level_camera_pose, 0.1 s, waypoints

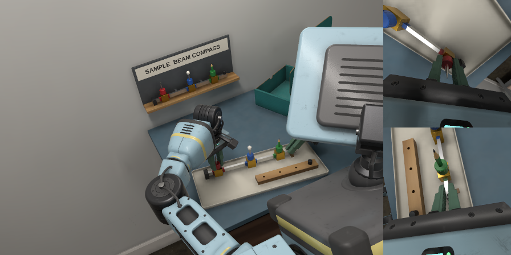R 200 868 897, -63 77 -13, -20 -1 98, 7. L -58 845 844, 1 100 0, -80 1 -61, 21. Base. Camera 898, -11 62 78, 99 17 0
R550717474437577487480499598007 L485711461501600500420501439021 B500500500

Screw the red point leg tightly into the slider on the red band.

R550717474438577487479500598000 L486711461501600500419501441019
